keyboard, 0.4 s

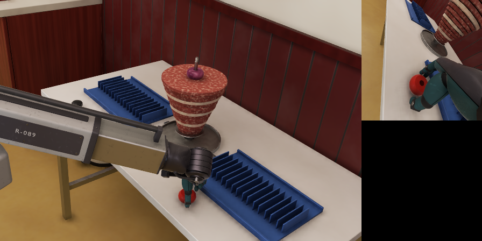R 86 864 1000, 0 100 0, 3 0 100, 65, tips 16 7 122, 23 88 123, 6 88 123, -8 31 78, -18 32 70. Base. Camera 886, 4 52 86, 100 -7 0

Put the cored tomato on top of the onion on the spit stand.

> x7 thumb -1 1 0 index 0 4 0 middle 0 -6 0
